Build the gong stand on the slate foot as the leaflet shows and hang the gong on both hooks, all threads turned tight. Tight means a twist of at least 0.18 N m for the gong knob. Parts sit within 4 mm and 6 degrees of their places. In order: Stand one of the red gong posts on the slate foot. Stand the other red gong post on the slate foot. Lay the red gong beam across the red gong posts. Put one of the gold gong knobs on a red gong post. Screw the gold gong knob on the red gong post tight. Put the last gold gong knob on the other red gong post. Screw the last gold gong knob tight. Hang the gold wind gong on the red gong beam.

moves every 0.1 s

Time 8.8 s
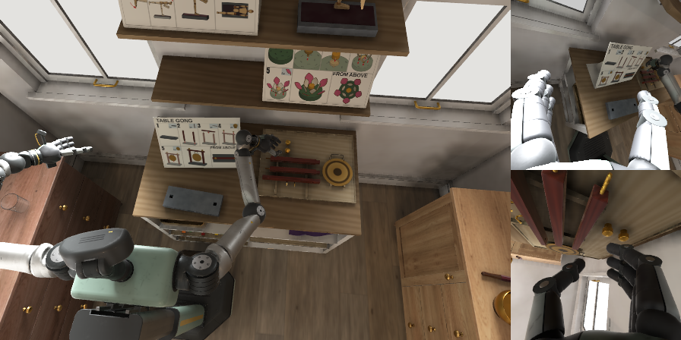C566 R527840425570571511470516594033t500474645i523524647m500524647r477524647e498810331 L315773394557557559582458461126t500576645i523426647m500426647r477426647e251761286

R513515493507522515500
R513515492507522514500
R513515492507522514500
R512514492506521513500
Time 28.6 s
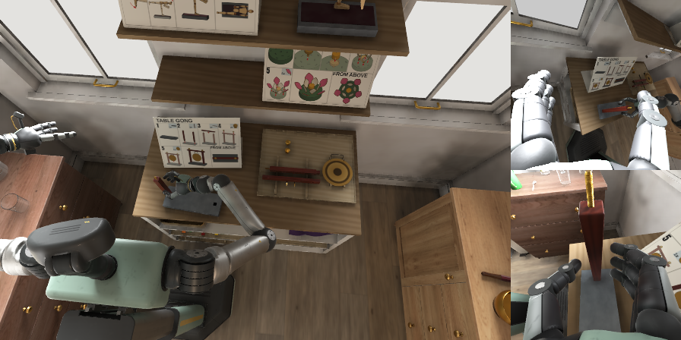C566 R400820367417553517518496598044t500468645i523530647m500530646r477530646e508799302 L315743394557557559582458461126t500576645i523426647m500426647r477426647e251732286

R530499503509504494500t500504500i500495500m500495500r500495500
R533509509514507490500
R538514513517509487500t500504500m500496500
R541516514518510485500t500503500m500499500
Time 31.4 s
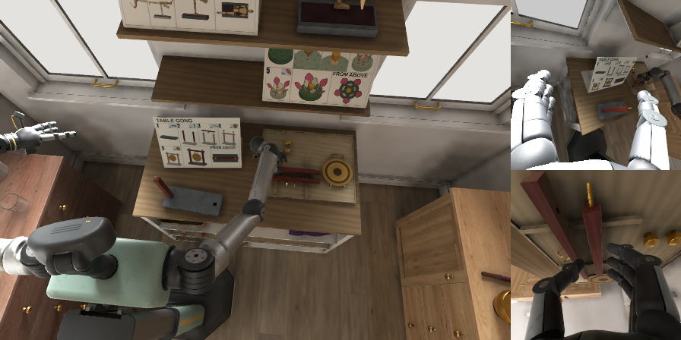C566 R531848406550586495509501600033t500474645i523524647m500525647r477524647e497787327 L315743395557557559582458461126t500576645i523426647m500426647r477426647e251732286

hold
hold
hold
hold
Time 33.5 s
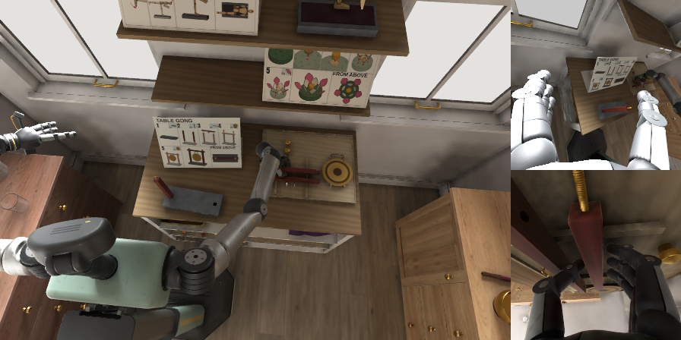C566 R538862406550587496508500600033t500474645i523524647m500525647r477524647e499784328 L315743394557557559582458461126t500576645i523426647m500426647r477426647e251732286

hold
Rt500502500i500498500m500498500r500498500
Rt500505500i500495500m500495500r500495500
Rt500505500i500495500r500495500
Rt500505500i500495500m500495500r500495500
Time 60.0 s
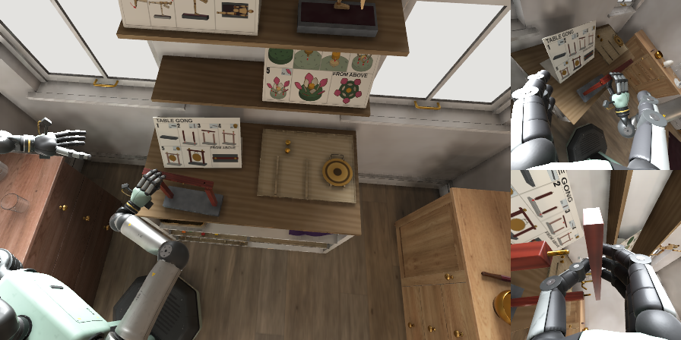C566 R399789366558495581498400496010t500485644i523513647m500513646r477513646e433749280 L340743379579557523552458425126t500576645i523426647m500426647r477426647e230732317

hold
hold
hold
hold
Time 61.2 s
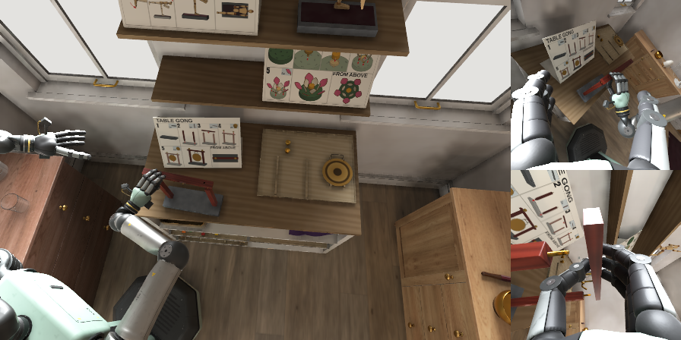C566 R398789366558495581498400496010t500485644i523513647m500513646r477513646e433749280 L339743379579557523552458425126t500576645i523426647m500426647r477426647e230732317

R503508497501499498500
R503509496500499497500
R503508496500499497500t500526487i500484493
R502505497
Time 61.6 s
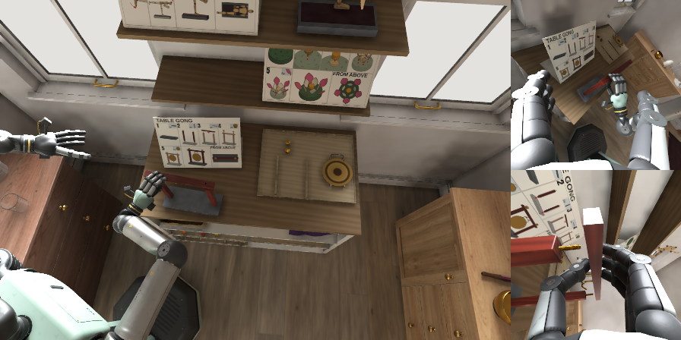C566 R400793365557493582495400495010t500485644i523513647m500513646r477513646e432748280 L339743379579557523552458425126t500576645i523426647m500426647r477426647e230732317

hold
hold
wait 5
R500500498
hold
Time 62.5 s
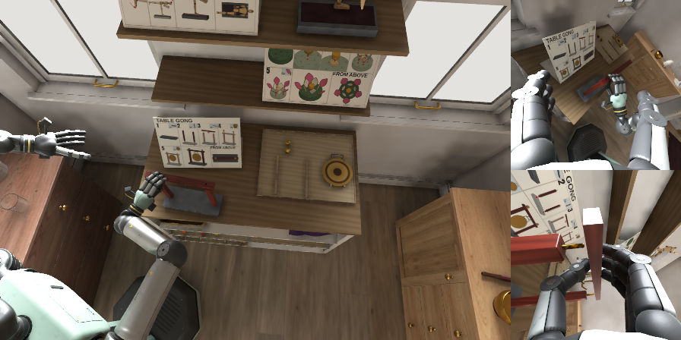C566 R400794365556493582494400495010t500485644i523513646m500513646r477513646e432748280 L339743379579557523552458425126t500576645i523426647m500426647r477426647e230732317

R500500498
R501501498
R501502498
R500502498
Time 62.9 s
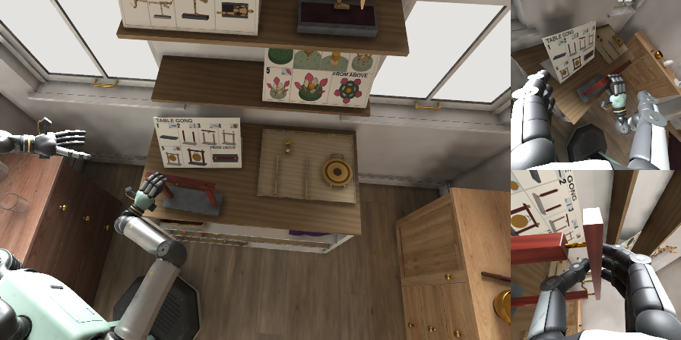C566 R400795365556493582494400495010t500485644i523513646m500513646r477513646e432749280 L339743379579557523552458425126t500576645i523426647m500426647r477426647e230732317

R500502498
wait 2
R500499499
hold
R500499498
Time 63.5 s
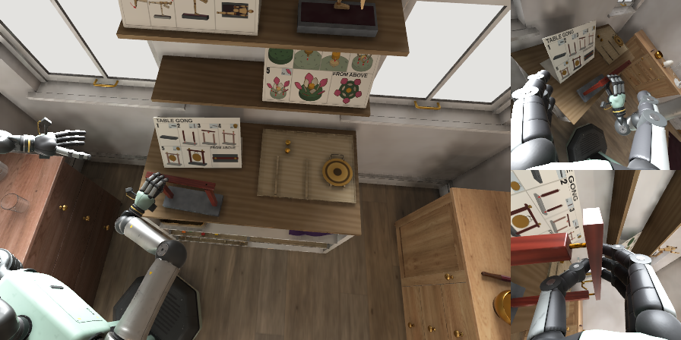C566 R400796365556493582494400495010t500485644i523513646m500513646r477513646e431749280 L339743379579557523552458425126t500576645i523426647m500426647r477426647e230732317

hold
hold
hold
R500504498
R500509498
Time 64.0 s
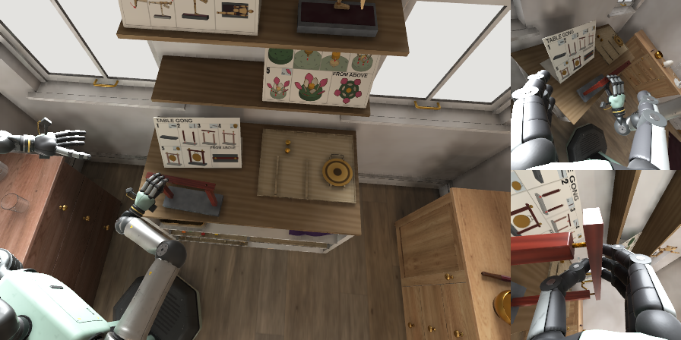C566 R400797365556493582494400495010t500485644i523513646m500513646r477513646e431749280 L339743379579557523552458425126t500576645i523426647m500426647r477426647e230732317

R500511499
R501510499
R500506498
R500502498
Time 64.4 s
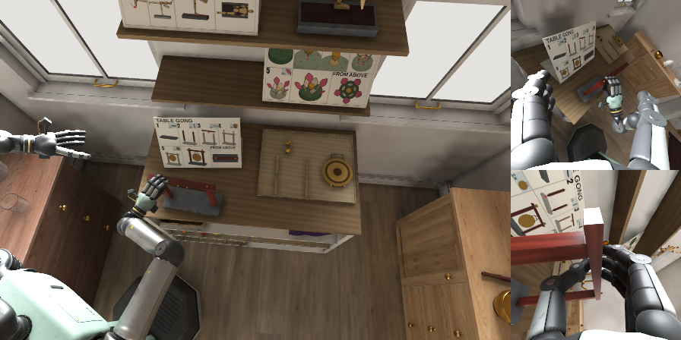C566 R400801365556493582494400495010t500485644i523513647m500513646r477513646e429751281 L339743379579557523552458425126t500576645i523426647m500426647r477426647e230732317

hold
hold
Rt500525488i500483493r500484492
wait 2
Rt500513495i500491497m500491497r500492497
Rt500500499i500499500m500499500r500500501
Rt500499500i500501500m500501500r500501500
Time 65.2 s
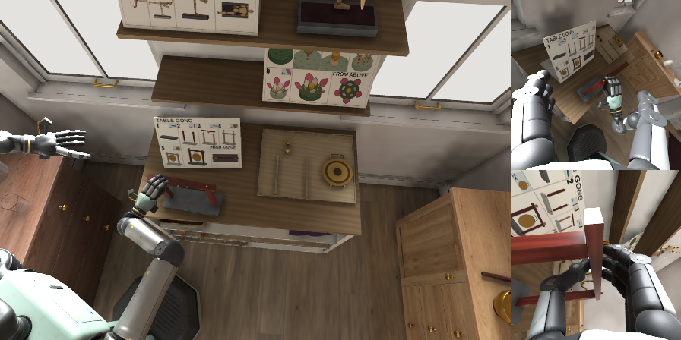C566 R400801365556493582494400495012t500484644i523514647m500514647r477514647e429751281 L339743379579557523552458425126t500576645i523426647m500426647r477426647e230732317

hold
Rt500499500i500500499m500500499r500500499
Ri500500499m500500499r500500499
Rt500495499i500504499m500504499r500505499
Rt500491500i500510500m500510500r500510500
hold
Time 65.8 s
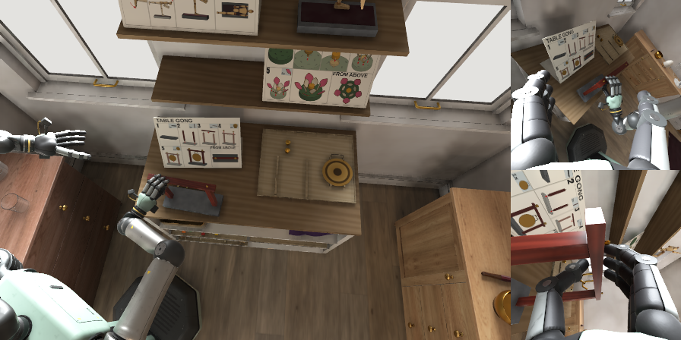C566 R400801365556493582494400495025t500478644i523521647m500521646r477521646e429751281 L339743379579557523552458425126t500576645i523426647m500426647r477426647e230732317

Rt500495501i500505500m500506500r500505501
Rm500501500
hold
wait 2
R494499489500501501500
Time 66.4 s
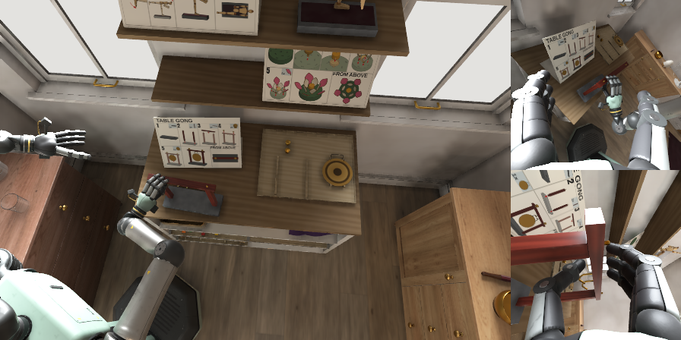C566 R400801365557493582494400495031t500475645i523524646m500524646r477524647e429751281 L339743379579557523552458425126t500576645i523426647m500426647r477426647e230732317

R487500479500500501500
R484500474499498501500e503511497
R484500474498497501500e505508495
R486498475494491504500
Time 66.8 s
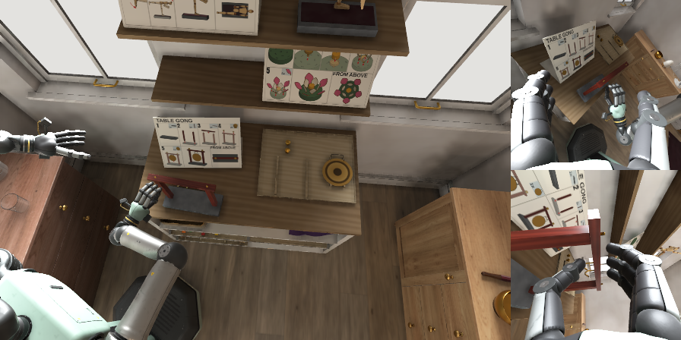C566 R392802354553497585497400498031t500475645i523524646m500524646r477524647e431755280 L339743379579557523552458425126t500576645i523426647m500426647r477426647e230732317

R487497477489485507500
R482497479486483509500
R473499482484483509500
R461502490482486509500
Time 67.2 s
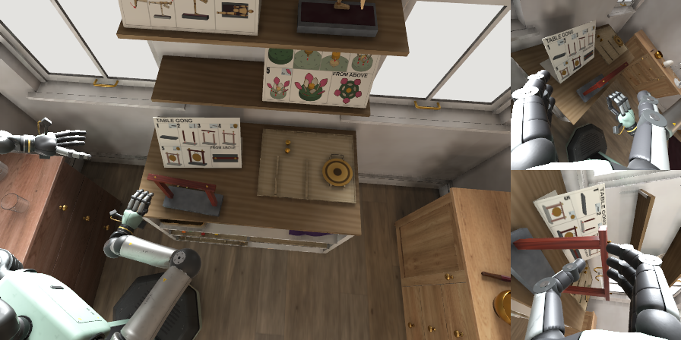C566 R382802347530523593508403521031t500475645i523524646m500524646r477524647e443751274 L340743379579557523552458425126t500576645i523426647m500426647r477426647e230732317

R455505497483489508500
R471504500490493505500
hold
hold
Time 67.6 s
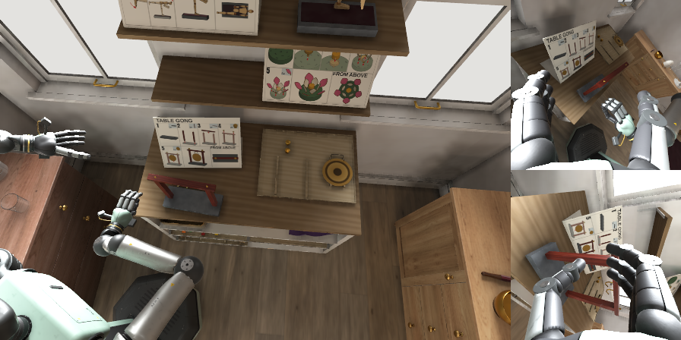C566 R371804347521536591512407535031t500475645i523524646m500524646r477524647e443766270 L339743379579557523552458426126t500576645i523426647m500426647r477426647e230732317

hold
hold
R500499498
B501498504
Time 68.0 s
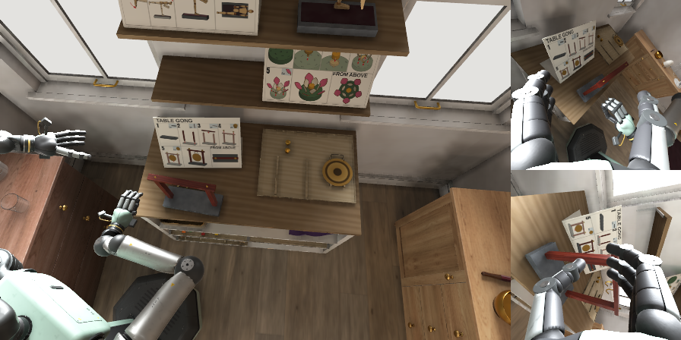C566 R372804347521536591512407534031t500475645i523524646m500524646r477524647e443765270 L339743379579557523552458425126t500576645i523426647m500426647r477426647e230732317

B506493514
B512487528
B518480542
B523474553
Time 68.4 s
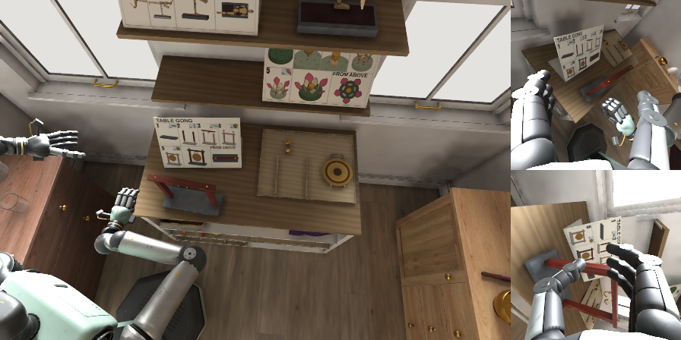C566 R367804350511536593508407535031t500475645i523524646m500524646r477524647e446765279 L332743379576557531559458431126t500576645i523426647m500426647r477426647e230732309

B528470562
B531468569
B532467572
B531467571
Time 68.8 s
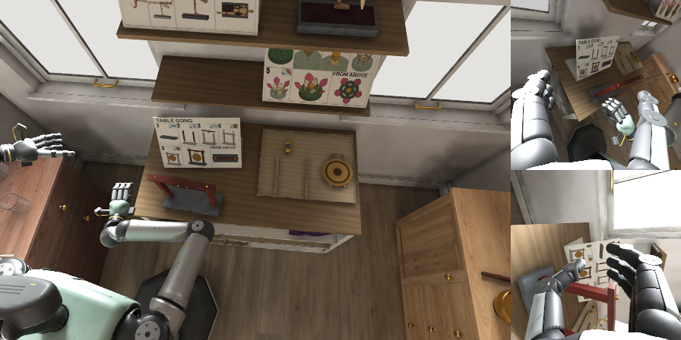C566 R359804357492536593501407536031t500475645i523524646m500524646r477524647e451765303 L319743378568557546572458445126t500576645i523426647m500426647r477426647e232732288

B531468569
B527471562
B523476552
B518481541
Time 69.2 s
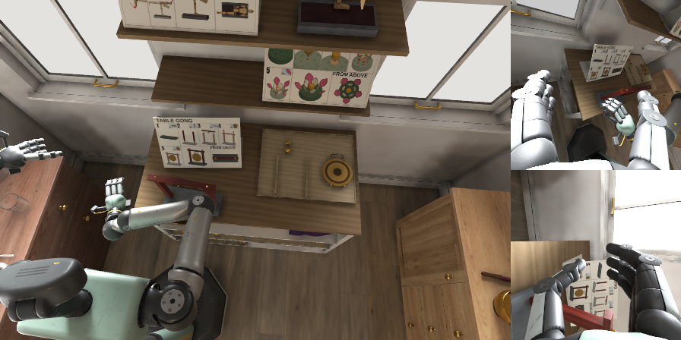C566 R351804361475536590494407536031t500475645i523524646m500524646r477524647e450765325 L307743375559557558581458459126t500576645i523426647m500426647r477426647e239732269

B511487527
B505494513
B502495509
B502489517
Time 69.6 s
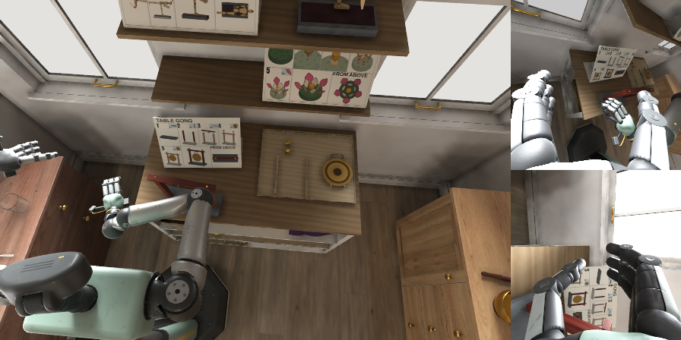C566 R347804361471536589492407535031t500475645i523524646m500524646r477524647e449765332 L303743373556557560583458463126t500576645i523426647m500426647r477426647e241732264

B504478532
B506469545
B508462556
B510457565
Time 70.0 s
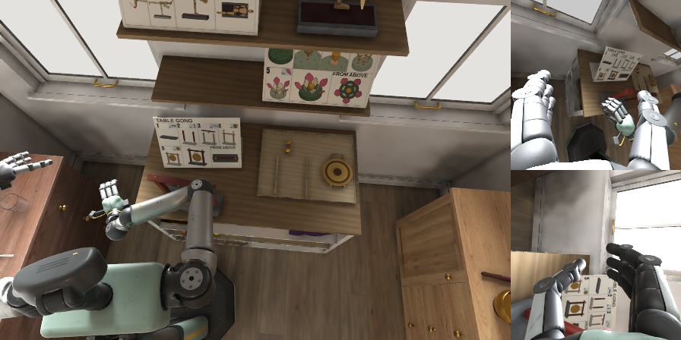C566 R345804357458536584487407534031t500475645i523524646m500524646r477524647e449765341 L300743361546557568587458475126t500576645i523426647m500426647r477426647e251732248

B511453571
B511453571
B511454570
B510457566
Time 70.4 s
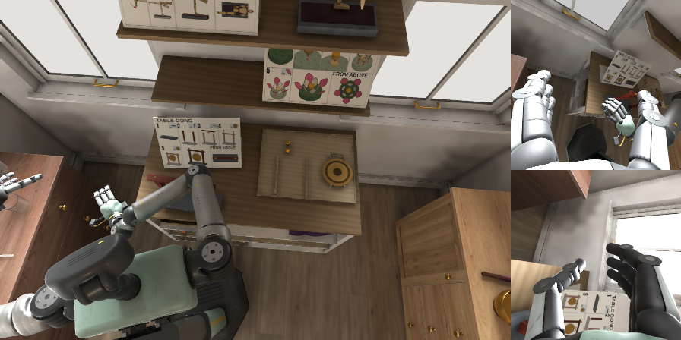C566 R340804349441536573480407530031t500475645i523524646m500524646r477524647e445765356 L295743344531557576591458494126t500576645i523426647m500426647r477426647e272732223

B508463557
B506470546
B505477534
B503487519
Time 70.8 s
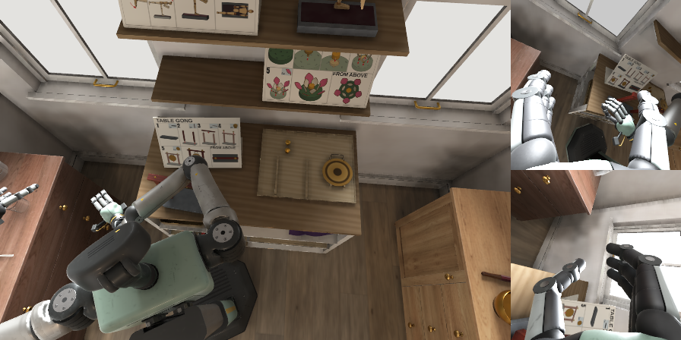C566 R338804345433536565477407528031t500475645i523524646m500524646r477524647e441765366 L294743334521557580591458506126t500576645i523426647m500426647r477426647e290732208

hold
hold
hold
hold
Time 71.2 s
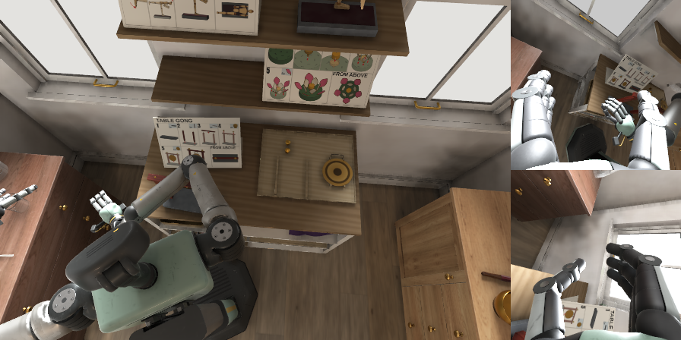C566 R337804344433536564476407528031t500475645i523524646m500524646r477524647e440765367 L293744333521557580591458506126t500576645i523426647m500426647r477426647e291732207

hold
hold
hold
hold
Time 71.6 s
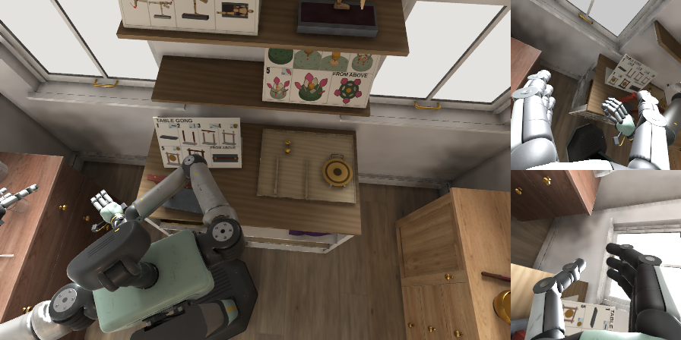C566 R338804345433536564477407528031t500475645i523524646m500524646r477524647e441765367 L294743334521557580591458506126t500576645i523426647m500426647r477426647e291732208

hold
hold
Rt500498501i500503501m500502501r500503501
Rt500487504i500520504m500513504r500520504
